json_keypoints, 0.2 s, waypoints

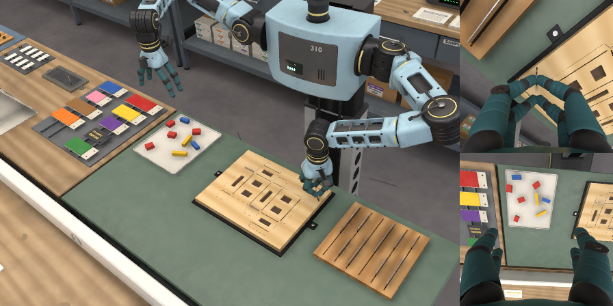R 379 -377 295, 0 0 -100, 0 100 0, 112, tips 19 -66 131, 19 66 131, -19 66 131, -19 -66 131. L 341 156 69, -4 -3 -100, 71 -70 0, 0, tips 19 6 130, 19 -6 130, -19 -4 130, -19 5 131. Base. Camera 1202 594 1124, -55 -48 -68, -58 81 -10
{"right": {"points": [379.6, -377.4, 414.9, 379.4, -443.3, 294.9, 379.4, -311.6, 294.9], "thumb": [18.6, -65.8, 131.2], "index": [18.6, 65.7, 131.2], "middle": [-18.6, 65.7, 131.2], "ring": [-18.6, -65.7, 131.2]}, "left": {"points": [345.6, 160.2, 189.1, 348.2, 149.1, 69.3, 333.9, 163.1, 69.3], "thumb": [18.8, 6.0, 129.5], "index": [18.6, -5.5, 130.4], "middle": [-18.6, -4.1, 130.5], "ring": [-18.6, 5.5, 130.5]}, "base": [0.0, 0.0, 0.000]}

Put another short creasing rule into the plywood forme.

{"right": {"points": [379.5, -377.9, 414.8, 379.4, -443.6, 294.8, 379.3, -311.9, 294.9]}, "left": {"points": [352.4, 100.7, 188.6, 356.7, 87.7, 68.9, 339.5, 97.9, 68.9], "thumb": [18.8, -14.4, 117.0], "index": [18.6, 26.0, 107.3], "middle": [-18.6, 28.3, 106.4], "ring": [-18.6, -26.4, 107.3]}}
